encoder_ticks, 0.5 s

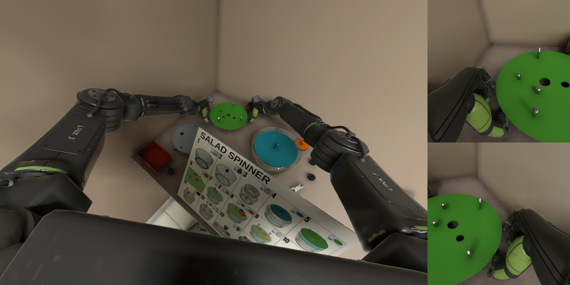R joints 65 11 -82 29 101 -30 2, 684 -73 1, -6 42 -90, 99 15 0, 29, tips 15 16 107, 16 78 107, 6 44 74, -10 40 66, -22 39 60. L joints 76 23 -115 59 57 -18 86, 657 114 1, 6 -42 -91, -99 -13 0, 30, tips 15 -16 107, 16 -78 107, 6 -44 74, -10 -40 66, -22 -39 60. Torso joints 452. Base. Head 9 56. Camera 96 11 608, 55 8 -83, 15 -99 0
2786,2168,1112,2380,3196,1706,2070,29,15,16,107,16,78,107,6,44,74,-10,40,66,-22,39,60,2914,2315,739,2722,2692,1841,3022,30,15,-16,107,16,-78,107,6,-44,74,-10,-40,66,-22,-39,60,452,0,0,2048,2146,2686

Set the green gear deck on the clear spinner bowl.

2827,2242,1061,2509,3214,1711,2165,29,18,16,107,15,78,107,6,44,74,-9,40,66,-21,39,60,2969,2349,724,2788,2718,1853,3037,30,19,-16,107,16,-78,107,6,-44,74,-11,-40,66,-21,-39,59,451,0,0,2048,2146,2686
